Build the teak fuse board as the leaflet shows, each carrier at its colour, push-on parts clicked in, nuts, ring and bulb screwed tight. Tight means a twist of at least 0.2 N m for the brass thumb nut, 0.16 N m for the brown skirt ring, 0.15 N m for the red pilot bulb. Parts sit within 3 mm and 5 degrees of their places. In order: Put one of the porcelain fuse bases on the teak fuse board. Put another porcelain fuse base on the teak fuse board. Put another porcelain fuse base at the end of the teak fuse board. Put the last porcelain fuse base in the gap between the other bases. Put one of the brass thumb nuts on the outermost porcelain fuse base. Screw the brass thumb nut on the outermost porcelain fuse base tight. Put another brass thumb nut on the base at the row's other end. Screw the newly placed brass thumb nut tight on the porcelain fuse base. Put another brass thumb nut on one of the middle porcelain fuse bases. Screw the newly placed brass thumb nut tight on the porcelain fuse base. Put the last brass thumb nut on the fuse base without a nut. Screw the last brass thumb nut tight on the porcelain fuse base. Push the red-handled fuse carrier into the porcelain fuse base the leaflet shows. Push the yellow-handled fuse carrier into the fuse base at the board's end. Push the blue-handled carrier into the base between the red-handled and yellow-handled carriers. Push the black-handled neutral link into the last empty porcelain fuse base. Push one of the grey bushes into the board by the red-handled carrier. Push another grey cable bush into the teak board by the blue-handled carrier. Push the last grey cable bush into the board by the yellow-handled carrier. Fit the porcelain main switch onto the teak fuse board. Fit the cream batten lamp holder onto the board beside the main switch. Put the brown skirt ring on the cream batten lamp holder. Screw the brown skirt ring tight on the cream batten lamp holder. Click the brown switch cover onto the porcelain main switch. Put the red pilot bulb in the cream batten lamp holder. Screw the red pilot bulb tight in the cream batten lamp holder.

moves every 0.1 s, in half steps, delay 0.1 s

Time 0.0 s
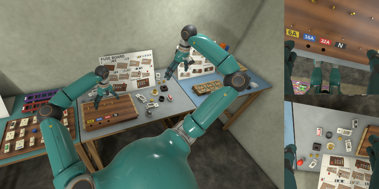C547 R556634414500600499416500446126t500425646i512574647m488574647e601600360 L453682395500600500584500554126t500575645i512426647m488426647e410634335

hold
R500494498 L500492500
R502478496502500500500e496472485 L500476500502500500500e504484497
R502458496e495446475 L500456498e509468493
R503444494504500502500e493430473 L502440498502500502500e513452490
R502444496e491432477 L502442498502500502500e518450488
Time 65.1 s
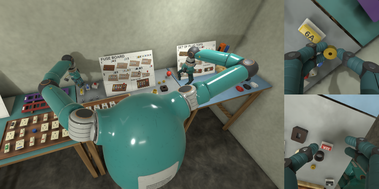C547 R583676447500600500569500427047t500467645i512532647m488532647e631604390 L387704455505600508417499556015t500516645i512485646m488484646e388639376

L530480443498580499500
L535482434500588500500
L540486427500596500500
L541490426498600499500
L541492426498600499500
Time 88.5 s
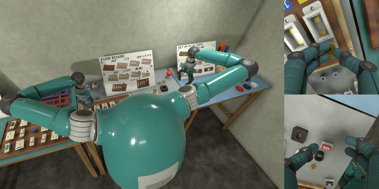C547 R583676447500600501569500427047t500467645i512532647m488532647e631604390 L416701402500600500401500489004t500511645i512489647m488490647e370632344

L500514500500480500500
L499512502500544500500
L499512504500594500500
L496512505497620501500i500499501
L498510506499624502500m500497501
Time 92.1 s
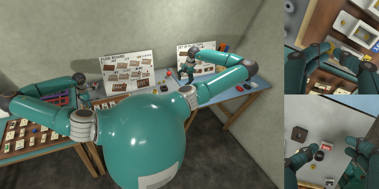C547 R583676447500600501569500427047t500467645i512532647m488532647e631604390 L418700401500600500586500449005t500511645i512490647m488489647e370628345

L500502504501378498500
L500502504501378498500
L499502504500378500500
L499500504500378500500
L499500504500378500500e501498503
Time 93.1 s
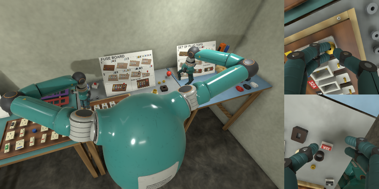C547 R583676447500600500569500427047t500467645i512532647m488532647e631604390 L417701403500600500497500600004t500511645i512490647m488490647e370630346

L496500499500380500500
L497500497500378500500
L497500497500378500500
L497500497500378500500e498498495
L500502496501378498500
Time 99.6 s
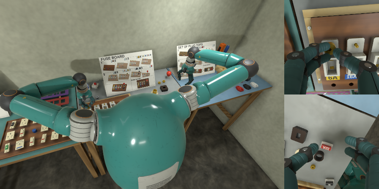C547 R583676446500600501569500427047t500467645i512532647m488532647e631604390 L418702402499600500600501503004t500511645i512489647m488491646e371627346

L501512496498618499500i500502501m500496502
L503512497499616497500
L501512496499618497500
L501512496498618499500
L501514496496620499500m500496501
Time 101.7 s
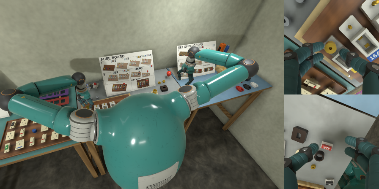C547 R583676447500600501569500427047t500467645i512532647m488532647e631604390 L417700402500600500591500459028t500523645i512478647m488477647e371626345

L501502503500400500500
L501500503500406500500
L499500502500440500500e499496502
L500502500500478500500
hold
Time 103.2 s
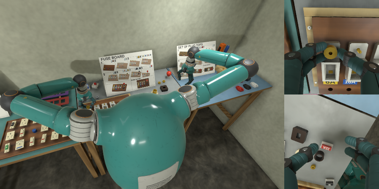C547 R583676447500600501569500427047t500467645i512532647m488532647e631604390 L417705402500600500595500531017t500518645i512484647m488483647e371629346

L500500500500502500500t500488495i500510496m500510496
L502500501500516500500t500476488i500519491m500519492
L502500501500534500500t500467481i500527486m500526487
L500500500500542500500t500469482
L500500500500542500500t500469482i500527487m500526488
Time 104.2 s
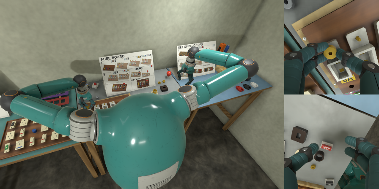C547 R583676447500600501569500427047t500467645i512532647m488532647e631604390 L417705402500600500599500485012t500515645i512486646m488486646e371629346

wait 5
L500496500t500483493i500514495m500513495
Lt500499500i500501500m500501500
Lt500501500i500499500m500499500
L502496501500498500500t500502500i500498500m500498500
L502498501500474500500t500503499i500497499m500497499
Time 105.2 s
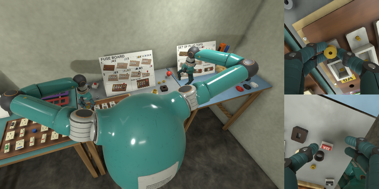C547 R583676447500600501569500427047t500467645i512532647m488532647e631604390 L417705402500600500599500485016t500517645i512484647m488484647e371629346

L499500502500450500500t500503499i500497499m500497499
L500500500499440497500i500497499m500498499e500496500
L500500500501442498500t500497501i500505500m500504500
L500502500500462500500t500497501i500504500m500504500
Lt500497501
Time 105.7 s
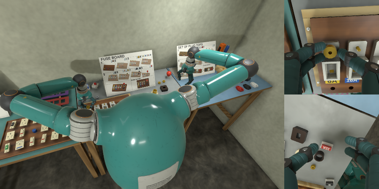C547 R583676447500600500569500427047t500467645i512532647m488532647e631604390 L417704402500600501596499529020t500519645i512483647m488482646e371628346

Lt500495498i500504498m500503499
Lt500482492i500514495m500513495
Lt500471484i500523490m500523490
L501502498500504500500t500469482i500526488m500525488
L501500498500518500500m500526488
L501500498500532500500
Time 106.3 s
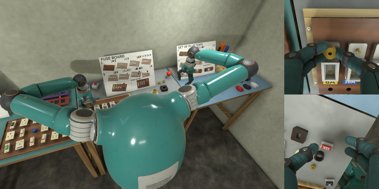C547 R583676447500600500569500427047t500467645i512532647m488532647e631604390 L417705403500600500596500526012t500515644i512487645m488484646e371629347

L501500496500540500500
L501500496500544500500i500522489
L501500498500544500500
L500500500500540500500
L500500500500526500500
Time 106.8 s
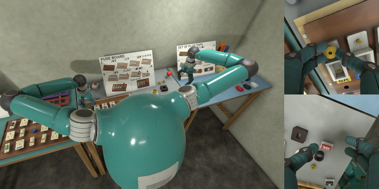C547 R583676447500600500569500427047t500467645i512532647m488532647e631604390 L417705402500600500600500493012t500515644i512486646m488486645e371629346

Li500525488m500522489
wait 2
L501498503t500484493i500513495m500511496
Lt500499500i500501500m500501500
Lt500501500i500499500m500499500
L501498503500498500500t500503500i500498500m500498500
L501498503500476500500t500503499i500498499m500498499
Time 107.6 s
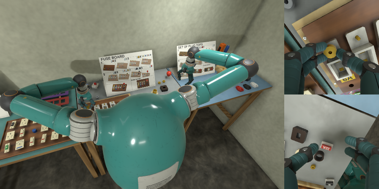C547 R583676447500600501569500427047t500467645i512532647m488532647e631604390 L417704402500600500599500485015t500516645i512484646m488485646e371628346

L501500503500454500500
L499500502500442500500t500501500m500499499
L500500500500444500500t500499502i500502501m500498501e500496500
L500502500500464500500m500498501
Lt500497501i500500501m500498501
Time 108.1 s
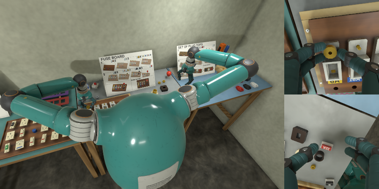C547 R583676447500600500569500427047t500467645i512532647m488532647e631604390 L417704402500600500597500524020t500519644i512482646m488481646e371629347

Lt500495500i500498500
Lt500499500i500501500
Lt500490496i500509497m500508498
L498500499500504500500t500484493i500514495m500513496
L498500499500518500500
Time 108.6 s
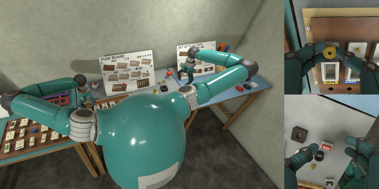C547 R583676447500600500569500427047t500467645i512532647m488532647e631604390 L418705402500600500596500529017t500516645i512483646m488482646e371628347

L501500498500532500500t500482491i500514494m500512495
L501500498500540500500t500479489i500516494m500514494
L499500497500542500500t500476487i500518493m500517493
L498498499500544500500t500474485i500520491m500519492
L500498500500540500500t500477488i500519492m500515494
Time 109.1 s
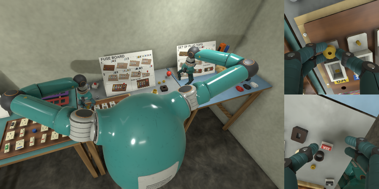C547 R583676447500600500569500427047t500467645i512532647m488532647e631604390 L418705402500600500600500494012t500514644i512484646m488485645e371629346

L499498502500526500500t500475486i500521491m500516493
Lt500472484i500524489m500519492
Lt500471483i500525488m500520491
Lm500519491
Lt500477488i500519492m500515494
Lt500492497i500507498m500505498
Lt500501500i500499500m500499500
Lt500502500i500498500m500498500
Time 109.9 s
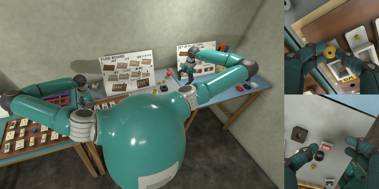C547 R583676447500600501569500427047t500467645i512532647m488532647e631604390 L418705402500600500598500482014t500515645i512483646m488485645e371629346

L500498504500496500500t500503500i500497500m500497500
L501498503500476500500
L499498502500454500500i500499500
L499500502500442500500
L500500500500444500500t500498501i500503501m500498501e500496500
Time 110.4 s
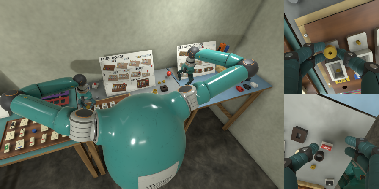C547 R583676447500600500569500427047t500467645i512532647m488532647e631604390 L417704402500600500600500505020t500518645i512481646m488481646e371629347

L500502500500466500500t500502501i500504500
L500502500500488500500i500504500
Lt500499500i500501500
Lt500487496i500508497m500508498
Lt500475489i500518493m500518494
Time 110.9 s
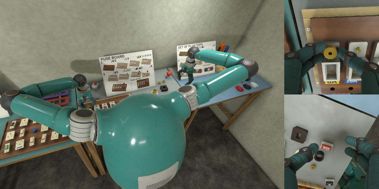C547 R583676447500600500569500427047t500467645i512532647m488532647e631604390 L417705402500600500596500526018t500517645i512483647m488481646e371628347

L500500500500502500500t500472485i500523490m500522491
L499500497500516500500t500479489i500518492m500516493
L499500497500534500500t500476487i500518492m500519492
L500498496500542500500t500473485i500519491m500521491
L499498497500544500500t500470482i500521489m500523489
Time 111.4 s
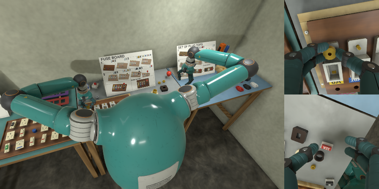C547 R583676447500600500569500427047t500467645i512532647m488532647e631604390 L418705403500600500599500511013t500515644i512487645m488483646e371629347

L499498497500544500500
L500498500500540500500i500522489m500521490
L499498502500526500500t500471483i500524489m500520491
L499498502
hold
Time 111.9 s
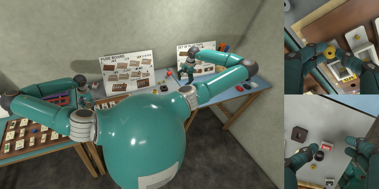C547 R583676447500600501569500427047t500467645i512532647m488532647e631604390 L418705402500600500598500480012t500514644i512485646m488485645e371629346

hold
R493508512t500502500i500498500m500498500 Lt500485493i500513495m500510496
R485516529500498500500t500511498i500491498m500491498 L499496502t500501500i500501500m500501500
R474526548500496500500t500503500i500498500m500497500 Lt500501500i500499500m500499500
R466534562500494500500t500512497i500490498m500490498 L499494502t500502500i500498500m500497500
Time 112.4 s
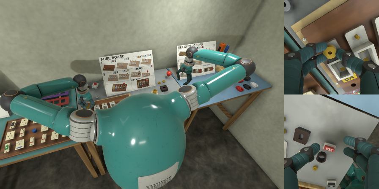C547 R580679452500600500570500428036t500474644i512527646m488527646e629607397 L417704402500600500598500480016t500517645i512484646m488484645e371628346

R456542578500494500500t500497501i500501501m500501501 L501480503t500501500i500497500
R453546587500494500500 L496462499500500500500t500501499
R449550590501492498500t500494502 L479448482500490500500t500502500m500499500
R450552588501492498500 L458438465500476500500t500503500i500498500
R451550584502492501500 L436436444498466499500t500503501m500498501
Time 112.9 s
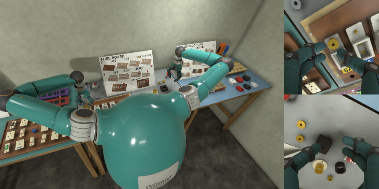C547 R569691472500600499574499432038t500472645i512527646m488527647e620618416 L415696400500600501599500485020t500518644i512481646m488482645e370624343

R456548578502494501500e439538560 L419440431498460499500t500503501
R466542562503496499500 L413446425500458500500i500499500m500498501
R475534544503496499500 L411452424500458500500
R485524529 L413454425498460499500
R494518515 L419462431498464499500
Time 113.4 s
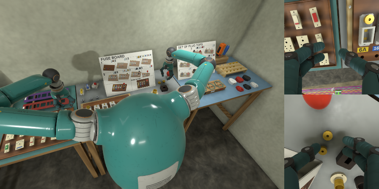C547 R559702489500600499577500436039t500471645i512527647m488527647e605628431 L392680381500600501597500522025t500521645i512480646m488480646e370611313

R498510506 L433474445498470499500
L448484457500476500500
L464496471499486502500
L480504484499494502500
L492504493
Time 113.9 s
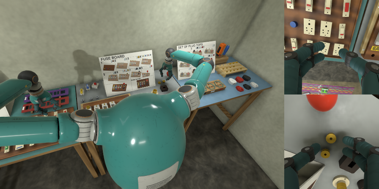C547 R558704490500600500577500436039t500471645i512527647m488527647e603630432 L378676369500600500590500543025t500522645i512479646m488479646e376604296

hold
L500500500
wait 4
L502502501
hold
hold
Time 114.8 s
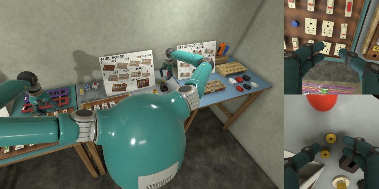C547 R558704490500600500577500436039t500471645i512527647m488527647e603630432 L378676369500600500590500543025t500522645i512479646m488479646e377604295

hold
R500508500500498500500
R497518501
R497530501
R497536501
R497536501
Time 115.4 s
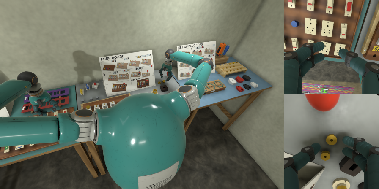C547 R558707490500600500577500437039t500471645i512527647m488527647e603632432 L378676369500600500590500543025t500522645i512479646m488479646e377604295

R500532500
R501522498
R500512500
hold
R500502500
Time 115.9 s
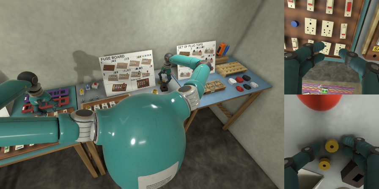C547 R558714490500600500577500437039t500471645i512527647m488527647e601635433 L378676369500600500590500543025t500522645i512479646m488479646e377604295

hold
hold
R500502500t500504500i500496500m500496500
Rt500505500i500495500m500495500
Rm500495500
Rt500505500i500495500m500495500
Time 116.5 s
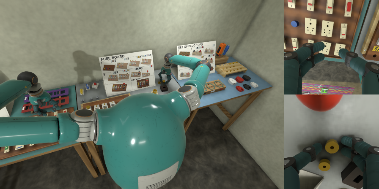C547 R558715490500600500577500437031t500475645i512523646m488523647e601635433 L378676369500600500590500543025t500522645i512479646m488479646e377604295

Rt500505500i500495500m500495500
Ri500495500m500495500
Rt500505500i500495500m500495500
Rt500505500i500495500m500495500
Ri500495500m500495500
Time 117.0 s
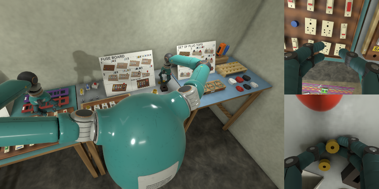C547 R558715490500600500577500437018t500482646i512517647m488517647e601635433 L378676369500600500590500543025t500522645i512479646m488479646e377604295

Rt500501500i500499500m500499500
Rt500506498i500496498m500496498
Rt500511496i500492497m500492497
Rt500514494i500490496m500490496
hold
Ri500489496m500490496
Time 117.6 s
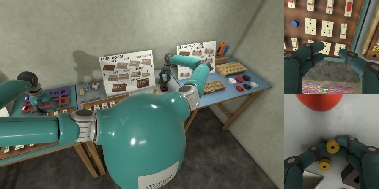C547 R558715490500600500577500437015t500483645i512516647m488516647e601635433 L378676369500600500590500543025t500522645i512479646m488479646e377604295

hold
hold
R500484500
R501462498500498500500
R505438487500488500500
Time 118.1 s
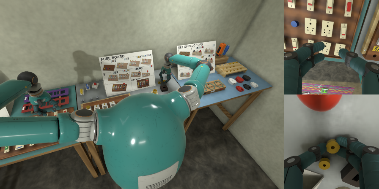C547 R558712490500600500577500437015t500483645i512516647m488515646e602635433 L378676369500600500590500543025t500522645i512479646m488479646e377604295

R506428468500480500500
R494446436500472500500
R477474408498466499500
R444490404498464499500
R414494417499464502500
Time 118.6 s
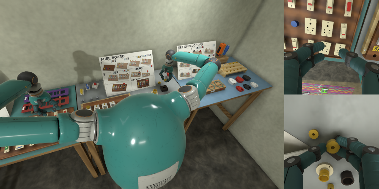C547 R555700475501600500590500457015t500483645i512516647m488515646e610626427 L378676369500600500590500543025t500522645i512479646m488479646e377604295

R395496427497464501500e465504525
R391496431498464499500e448506536
R390494433500466500500
R389498433497466501500
R389492437497464501500
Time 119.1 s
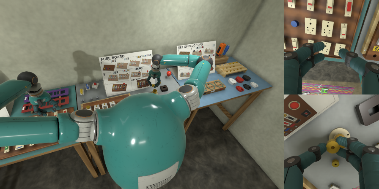C547 R527698455500600500599500488015t500483645i512516647m488515646e600627433 L378676369500600500590500543025t500522645i512479646m488479646e377604295

R388494435500464500500
R388496435500464500500
R390496435500464500500
R390494435499464502500e387504522
R390494435499466502500
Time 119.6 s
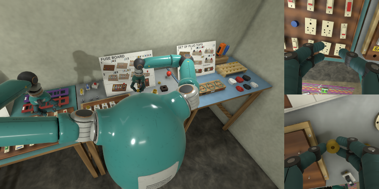C547 R498697437500600500598500522015t500483645i512516647m488515646e575632443 L378676369500600500590500543025t500522645i512479646m488479646e377604295

R390496435500466500500
R392496436500464500500
R395498437499466502500
R404500443499470502500
R421504453500474500500
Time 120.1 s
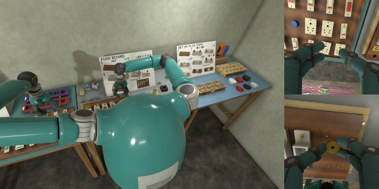C547 R469696420500600500586500551015t500483645i512516647m488515646e544633443 L378676369500600500590500543025t500522645i512479646m488479646e377604295

R441508465502480501500
R462510477501488503500
R479510488499494502500 L500500500
R491506496
hold
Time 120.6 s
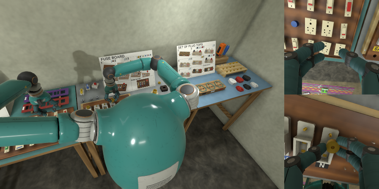C547 R457698413500600500578500562015t500484645i512516647m488515646e528635439 L378676369500600500590500543025t500522645i512479646m488479646e377604295

R500500500
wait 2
R497502501
R494502504
R493504506
R493504508
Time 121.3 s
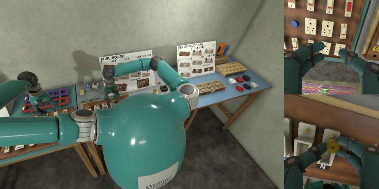C547 R456699414500600500578500562015t500484645i512516647m488515646e527635438 L378676369500600500590500543025t500522645i512479646m488479646e377603295

R493506506
R494506504
R497508501
R500510500
R500510500
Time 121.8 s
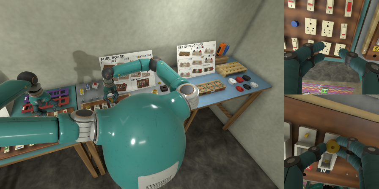C547 R455701415500600500578500562015t500484645i512516647m488515646e526636438 L377676369500600500590500543025t500522645i512479646m488479646e377603295

R500510500
R500510500
R501510498
R501508498
R500508500i500488495m500491497
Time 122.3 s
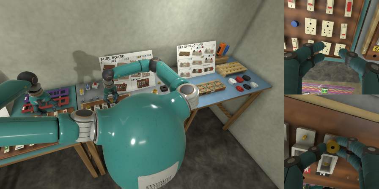C547 R455703415500600500578500562015t500483645i512516646m488515646e526638438 L378676369500600500590500543025t500522645i512479646m488479646e377603295

R500508500
R500500500
hold
hold
hold
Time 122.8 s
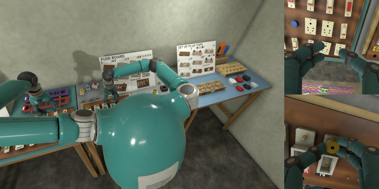C547 R455703415500600500578500562015t500483645i512516646m488515646e526638438 L378676369500600500590500543025t500522645i512479646m488479646e377604295

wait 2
Rt500511496m500492498
Rt500506498i500495498m500496499
R500498500t500499500i500501500m500500499
Rt500498500i500502500m500502500
R500496500t500497500i500502500m500503500
R500488500t500497500i500503500m500503500
R501480498t500504500i500501500m500501500
R499480497
R497486497503492499500i500501500m500501500
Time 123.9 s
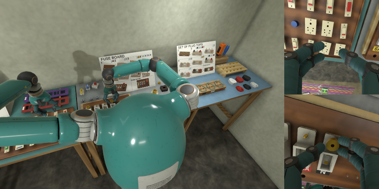C547 R455700414500600500578501562020t500482645i512520646m488518646e527636438 L378676369500600500590500543025t500522645i512479646m488479646e377603295

R499492497503456499500t500505500
R501496498501418498500t500504500
R503500499498400499500t500505498i500496499m500496499
R504502500498396499500t500516492i500485495m500485495
R504502500500394500500t500501500i500496500m500496500
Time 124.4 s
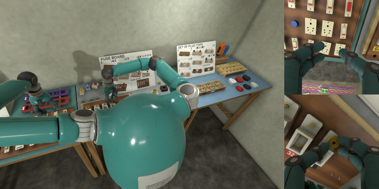C547 R455699414500600500539500592014t500488645i512520646m488519646e526634438 L377676369500600500590500543025t500522645i512479646m488479646e377603295

R504500500500396500500i500498502m500498502
R504500501501396498500i500501503m500501503
R504500501501394498500t500497502i500497501m500498501
R504500501498394499500t500503499i500496499m500497499
R503500503498394499500t500515493i500489495m500488495
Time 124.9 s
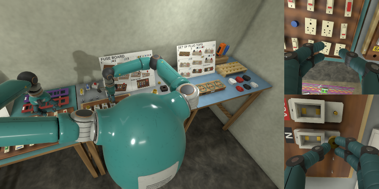C547 R456699414500600500438499579005t500489645i512512647m488511647e527633438 L378676369500600500590500543025t500522645i512479646m488479646e377603295

R502500505500394500500t500503499i500497499m500497499
R500500504500400500500t500495502i500501501m500501501
R501500503500438500500m500504502
R500500500500478500500
hold
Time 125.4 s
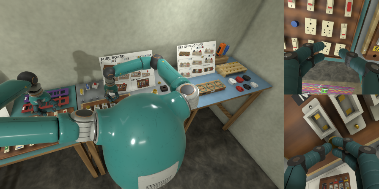C547 R457699415499600500401499514002t500490645i512510646m488509646e528632439 L378676369500600500590500543025t500522645i512479646m488479646e377603295

hold
R500508500501500498500
R500516500501508498500
R498514499501550498500
R499510497500596500500i500501501
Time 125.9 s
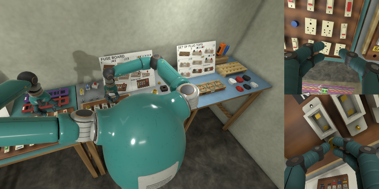C547 R456700415500600500402500520002t500489645i512509645m488509646e527633438 L378676369500600500590500543025t500522645i512479646m488479646e377603295

R501510496500618500500
R501508496500624500500i500503502m500502502
R499508497500622500500i500504502
R499510497498622499500i500504502m500502502
R498510499498624499500
